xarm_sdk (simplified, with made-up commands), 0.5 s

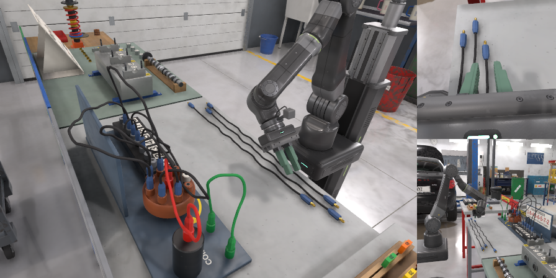R 454 196 72, -2 76 -65, 100 3 0, 23. Base. Camera 1021 575 590, -47 -68 -57, -84 53 6
arm.set_servo_cartesian([453.6, 196.4, 71.8, 179.9, -49.3, 91.8])
arm.set_gripper_position(181)
base.move(0.0, 0.0, 0.0)

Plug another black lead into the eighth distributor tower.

arm.set_servo_cartesian([451.9, 211.2, 59.5, 179.9, -49.8, 91.8])
base.move(0.0, -0.1, 0.0)
